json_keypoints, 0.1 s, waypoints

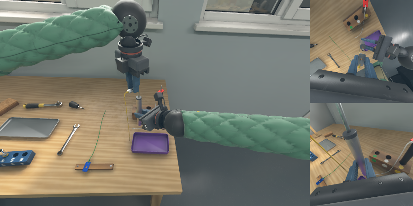R 689 -215 156, 67 58 -47, 65 -76 0, 21. L 678 -195 304, 0 0 -100, -77 -64 0, 20. Camera 270 -216 605, 73 -10 -68, -10 -99 5
{"right": {"points": [609.1, -284.6, 212.4, 676.2, -200.0, 156.2, 702.7, -230.7, 156.3]}, "left": {"points": [678.5, -194.8, 424.3, 662.9, -207.2, 304.3, 693.4, -182.0, 304.3]}}

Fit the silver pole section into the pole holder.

{"right": {"points": [609.2, -284.0, 212.9, 683.0, -207.6, 156.1, 696.0, -222.8, 156.1]}, "left": {"points": [679.0, -195.1, 424.3, 670.8, -201.3, 304.3, 686.5, -188.3, 304.3]}}
